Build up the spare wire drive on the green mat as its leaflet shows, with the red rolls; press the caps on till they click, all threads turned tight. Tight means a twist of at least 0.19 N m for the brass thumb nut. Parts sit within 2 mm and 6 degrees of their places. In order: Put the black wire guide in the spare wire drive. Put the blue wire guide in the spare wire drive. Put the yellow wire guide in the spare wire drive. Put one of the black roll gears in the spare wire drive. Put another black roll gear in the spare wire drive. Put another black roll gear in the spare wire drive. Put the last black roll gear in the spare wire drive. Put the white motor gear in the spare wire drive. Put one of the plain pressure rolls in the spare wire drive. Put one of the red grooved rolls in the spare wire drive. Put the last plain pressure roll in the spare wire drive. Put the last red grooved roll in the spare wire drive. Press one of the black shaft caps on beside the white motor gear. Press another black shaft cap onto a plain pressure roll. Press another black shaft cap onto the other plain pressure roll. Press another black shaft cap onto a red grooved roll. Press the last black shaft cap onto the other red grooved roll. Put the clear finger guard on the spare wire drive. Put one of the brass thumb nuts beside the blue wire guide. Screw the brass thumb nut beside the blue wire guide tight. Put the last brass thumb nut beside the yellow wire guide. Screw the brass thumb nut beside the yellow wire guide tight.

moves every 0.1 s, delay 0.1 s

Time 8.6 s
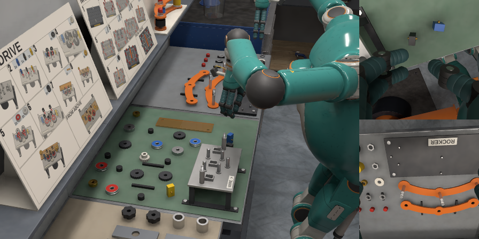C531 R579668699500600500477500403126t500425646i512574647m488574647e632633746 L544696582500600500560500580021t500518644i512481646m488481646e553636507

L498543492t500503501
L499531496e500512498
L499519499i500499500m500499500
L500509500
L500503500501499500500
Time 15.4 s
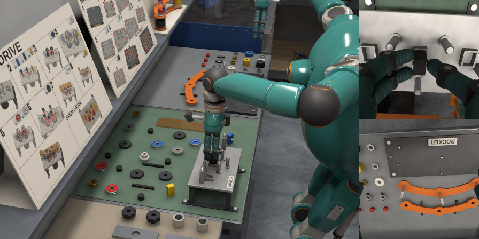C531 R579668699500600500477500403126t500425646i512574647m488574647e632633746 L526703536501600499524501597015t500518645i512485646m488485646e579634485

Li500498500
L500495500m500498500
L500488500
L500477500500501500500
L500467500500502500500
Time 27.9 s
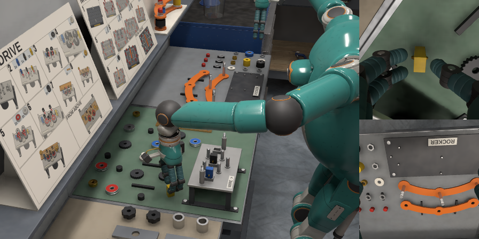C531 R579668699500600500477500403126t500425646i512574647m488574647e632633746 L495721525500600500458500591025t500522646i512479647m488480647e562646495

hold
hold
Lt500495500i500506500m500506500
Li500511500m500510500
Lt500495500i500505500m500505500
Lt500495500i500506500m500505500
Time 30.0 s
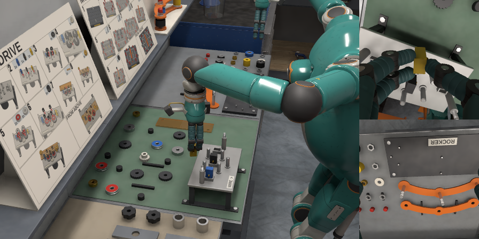C531 R579668699500600500477500403126t500425646i512574647m488574647e632633746 L514694539499600500496500600009t500514645i512488646m488488646e570634490

L535494528500516499500
L530502525500513499500
L522511518500509499500
L513515511501506500500
L506515505501504500500
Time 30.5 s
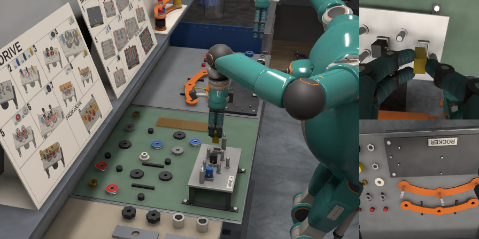C531 R579668699500600500477500403126t500425646i512574647m488574647e632633746 L530694552500600500521500598009t500514645i512488646m488488646e572632490

L502512501
L500507500500501499500
hold
hold
hold
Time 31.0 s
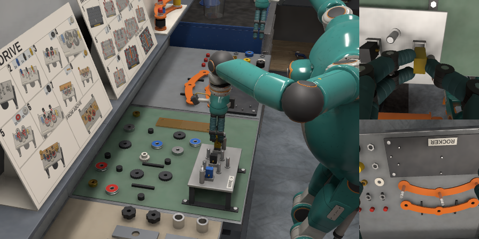C531 R579668699500600500477500403126t500425646i512574647m488574647e632633746 L530698553500600500524500597009t500514645i512488646m488488646e571634490

L499501499
L498503499500499500500
L499505500
L500506500
L500506500
L500505500
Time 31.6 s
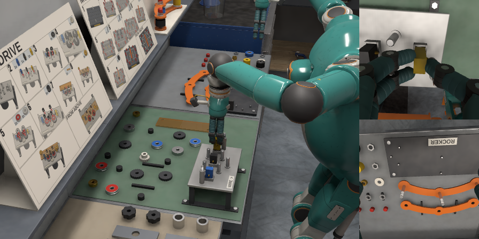C531 R579668699500600500477500403126t500425646i512574647m488574647e632633746 L530700552500600500523500597009t500514645i512488646m488488646e571634490

L500505500
L500505500
L500504500
hold
hold
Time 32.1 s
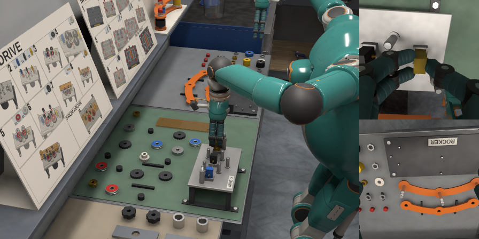C531 R579668699500600500477500403126t500425646i512574647m488574647e632633746 L530702552501600500523499597009t500514645i512488646m488488646e571635490

Lt500490496i500508497m500508497
Lt500495498i500504499m500503499
Lt500501500i500499500m500499500
Lt500502500i500498500m500498500
Lt500503500i500497500m500497500
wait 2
L500495500i500498500m500498500
L500489500i500498500
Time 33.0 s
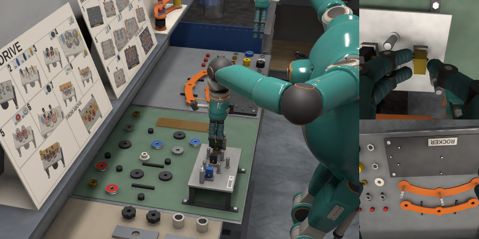C531 R579668699500600500477500403126t500425646i512574647m488574647e632633746 L530702552501600500523500597016t500518645i512485647m488485646e571635490

L498486500
L496487500
L496492500
L498497500
hold
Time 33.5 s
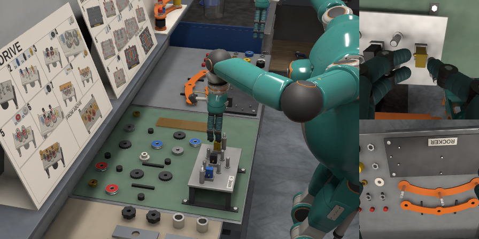C531 R579668699500600500477500403126t500425646i512574647m488574647e632633746 L529697552500600500523500597018t500518645i512483647m488483646e571634490

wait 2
Lt500505502i500495502m500495502
Lt500518505i500480505m500479505
Lt500540505i500465504m500459504
Lt500547500i500454500m500455500
Lt500537496i500464496m500466496
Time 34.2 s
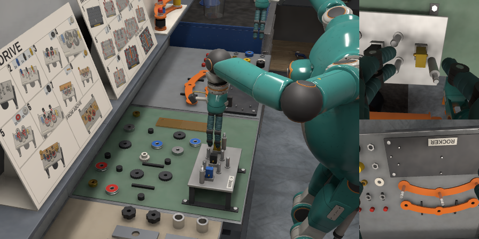C531 R579668699500600500477500403126t500425646i512574647m488574647e632633746 L529697552500600500523500597071t500545651i512458652m488456652e571634490

Lt500520495i500475495m500478495
Lt500511496
hold
hold
L498494499500501500500t500498500i500501500m500501500
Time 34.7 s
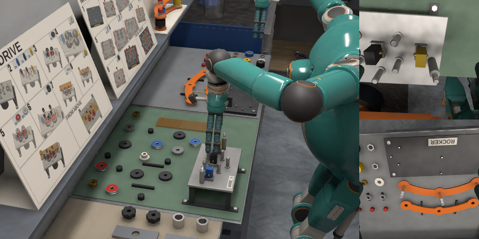C531 R579668699500600500477500403126t500425646i512574647m488574647e632633746 L529697552500600500523500597126t500575645i512426647m488427647e571634490

L494490499500503500500t500489500i500510499m500510499
L483491498500508500500t500487500i500512499m500511499
L471495496500513500500t500489500i500510499m500511500e489499509
L462503494500520500500t500492500i500510500m500512500e485505511
L458512494500526501500t500494500i500512500m500512500e482511513
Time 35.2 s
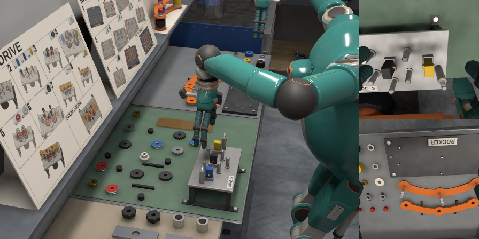C531 R579668699500600500477500403126t500425646i512574647m488574647e632633746 L519693551500600500538500593106t500562646i512439647m488439647e568633492

L460524494500531500500t500495500i500512500m500512500e482515513
L462532494500535501500t500494500i500511500m500512499
L466541494500537501500t500493500i500512495m500512494
L469544495501536501500t500492500i500512491m500512489
L474545496500531501500t500491500i500513485m500511486
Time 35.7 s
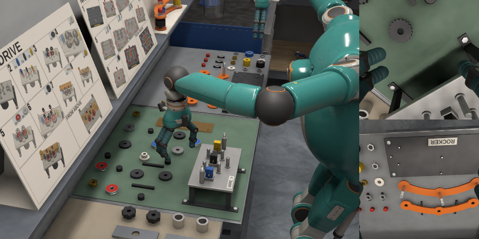C531 R579668699500600500477500403126t500425646i512574647m488574647e632633746 L498710548501600500585499553077t500552646i512458644m488459643e558642500

L480542497500525501500t500491496i500504493m500504493
L490531499500516501500t500491492i500503493m500503494
L497520499500509501500t500491489
L500510500t500493491i500502497
L500503500t500496494
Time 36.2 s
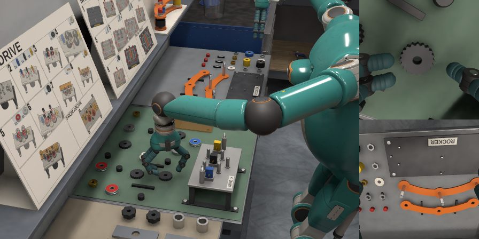C531 R579668699500600500477500403126t500425646i512574647m488574647e632633746 L491727546500600500598500521053t500537637i512467631m488468631e553652505

Lt500498495
Lt500498498m500501500
Lt500500501m500500501
L500502500t500499500m500501500
L499506500t500499499m500499500
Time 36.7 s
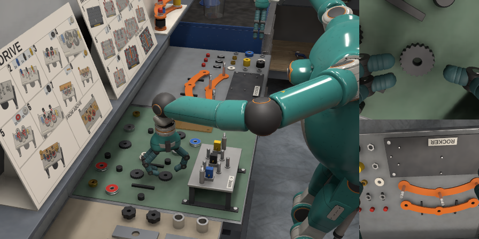C531 R579668699500600500477500403126t500425646i512574647m488574647e632633746 L491727547500600500598500521049t500534632i512468631m488468631e553653505

L499510500t500499498
L499513500t500500498
L500511501t500500499
L500507501
L500503500
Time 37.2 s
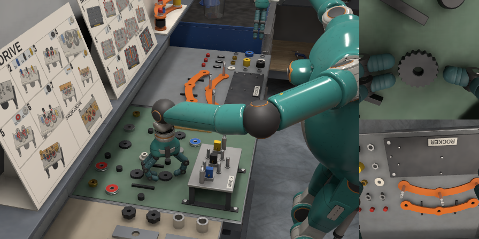C531 R579668699500600500477500403126t500425646i512574647m488574647e632633746 L491732547500600500598500521049t500533630i512468631m488468631e552655506

hold
hold
Lt500492500i500505500m500505500
Lt500490500
Li500505500
Lt500501499i500505500m500505500
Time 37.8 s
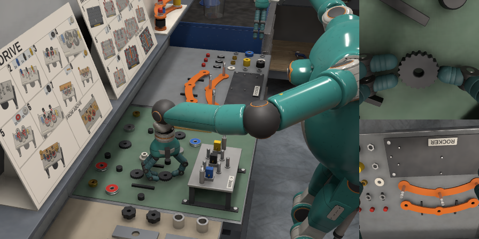C531 R579668699500600500477500403126t500425646i512574647m488574647e632633746 L491732547500600500598500521038t500526630i512471631m488471630e552656506

Li500505500m500505500
Lt500503500i500499500m500505500
Li500501500m500499500
Lt500498499i500501499m500500499
Lt500495498i500503499m500502499
Lt500495498i500504499m500503499
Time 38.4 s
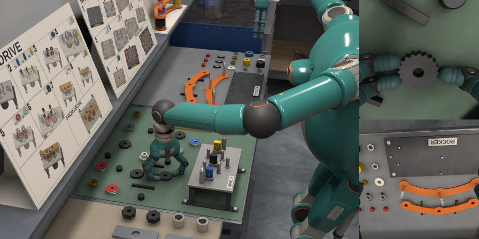C531 R579668699500600500477500403126t500425646i512574647m488574647e632633746 L491733547500600500598500521036t500528629i512474630m488474630e552656506

L500498500t500495499i500504499m500504499
L500492500i500504499
L501482500i500504499
L504472500m500504499
L510464500
